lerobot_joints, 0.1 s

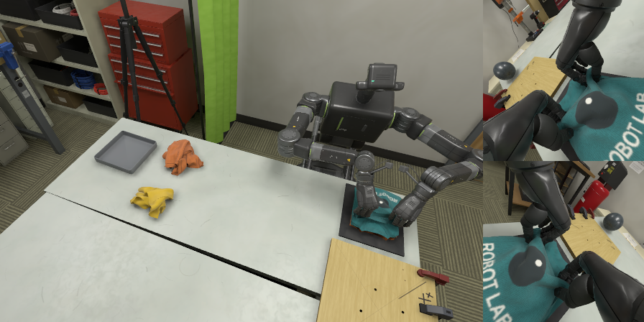R joints 109 15 -81 95 65 -78 57, 563 62 71, -7 1 -100, 91 42 -6, 6, tips 16 32 125, 23 53 126, 3 54 125, -13 48 122, -28 49 109. L joints 106 52 -77 105 83 -69 19, 573 176 72, -7 1 -100, -82 57 6, 7, tips 17 -28 124, 22 -51 126, 2 -49 126, -13 -48 121, -28 -49 109. Torso joints 102. Base. Camera 1304 -283 1026, -66 -16 -73, -25 97 2
{"right_j1.pos": 108.6, "right_j2.pos": 15.2, "right_j3.pos": -81.4, "right_j4.pos": 95.4, "right_j5.pos": 65.1, "right_j6.pos": -77.8, "right_j7.pos": 57.2, "right_grip.pos": 7, "right_thumb_x.pos": 16.1, "right_thumb_y.pos": 32.1, "right_thumb_z.pos": 125.0, "right_index_x.pos": 23.3, "right_index_y.pos": 53.1, "right_index_z.pos": 126.5, "right_middle_x.pos": 3.2, "right_middle_y.pos": 53.6, "right_middle_z.pos": 124.7, "right_ring_x.pos": -13.3, "right_ring_y.pos": 48.5, "right_ring_z.pos": 121.8, "right_little_x.pos": -27.7, "right_little_y.pos": 49.3, "right_little_z.pos": 108.9, "left_j1.pos": 105.7, "left_j2.pos": 52.1, "left_j3.pos": -77.4, "left_j4.pos": 104.9, "left_j5.pos": 82.9, "left_j6.pos": -68.6, "left_j7.pos": 19.4, "left_grip.pos": 7, "left_thumb_x.pos": 16.7, "left_thumb_y.pos": -28.4, "left_thumb_z.pos": 124.2, "left_index_x.pos": 21.9, "left_index_y.pos": -50.7, "left_index_z.pos": 125.8, "left_middle_x.pos": 1.7, "left_middle_y.pos": -49.2, "left_middle_z.pos": 126.0, "left_ring_x.pos": -13.0, "left_ring_y.pos": -47.6, "left_ring_z.pos": 121.5, "left_little_x.pos": -27.9, "left_little_y.pos": -48.8, "left_little_z.pos": 109.2, "t1.pos": 101.8, "forward.pos": 0.0, "left.pos": 0.0, "turn_left.pos": 0.0}

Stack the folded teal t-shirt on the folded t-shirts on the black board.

{"right_j1.pos": 108.6, "right_j2.pos": 15.2, "right_j3.pos": -81.5, "right_j4.pos": 95.2, "right_j5.pos": 65.1, "right_j6.pos": -77.8, "right_j7.pos": 56.9, "right_grip.pos": 0, "right_thumb_x.pos": 16.1, "right_thumb_y.pos": 41.1, "right_thumb_z.pos": 122.0, "right_index_x.pos": 21.3, "right_index_y.pos": 57.1, "right_index_z.pos": 126.5, "right_middle_x.pos": 4.2, "right_middle_y.pos": 64.6, "right_middle_z.pos": 125.7, "right_ring_x.pos": -13.3, "right_ring_y.pos": 60.5, "right_ring_z.pos": 123.8, "right_little_x.pos": -31.7, "right_little_y.pos": 63.3, "right_little_z.pos": 111.9, "left_j1.pos": 105.6, "left_j2.pos": 52.0, "left_j3.pos": -77.5, "left_j4.pos": 104.7, "left_j5.pos": 82.8, "left_j6.pos": -68.4, "left_j7.pos": 19.3, "left_grip.pos": 0, "left_thumb_x.pos": 15.7, "left_thumb_y.pos": -37.4, "left_thumb_z.pos": 121.2, "left_index_x.pos": 20.9, "left_index_y.pos": -55.7, "left_index_z.pos": 125.8, "left_middle_x.pos": 2.7, "left_middle_y.pos": -59.1, "left_middle_z.pos": 126.0, "left_ring_x.pos": -14.0, "left_ring_y.pos": -63.6, "left_ring_z.pos": 124.5, "left_little_x.pos": -31.8, "left_little_y.pos": -65.8, "left_little_z.pos": 112.2, "t1.pos": 101.4, "forward.pos": 0.1, "left.pos": 0.0, "turn_left.pos": 0.0}
